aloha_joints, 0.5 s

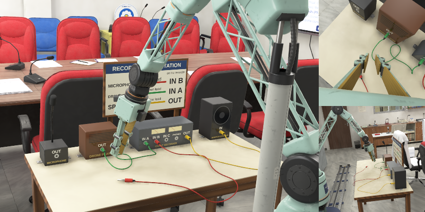R joints -21 33 115 19 16 -27, 745 307 98, 24 19 -95, 52 -85 -4, 28. Torso joints 21. Base. Camera -739 888 780, 85 -44 -29, -44 -90 5
[-0.366, 0.568, 2.005, 0.327, 0.287, -0.479, 0.16, 0.021, 0.000, 0.000, 0.000]

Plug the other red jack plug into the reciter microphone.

[-0.326, 0.518, 2.141, 0.843, 0.298, -1.319, 0.16, 0.021, 0.000, 0.000, 0.000]
